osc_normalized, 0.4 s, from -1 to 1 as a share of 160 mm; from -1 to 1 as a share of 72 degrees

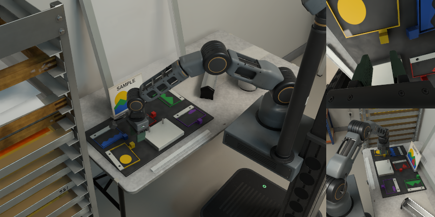R 458 404 77, 0 -1 -100, 96 -26 0, 36. Base. Camera -364 1212 1206, 49 -58 -65, -76 -65 1

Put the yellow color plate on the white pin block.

[0.106, 0.140, -0.037, 0.005, 0.005, 0.022, 0.24, 0.000, 0.000, 0.000]
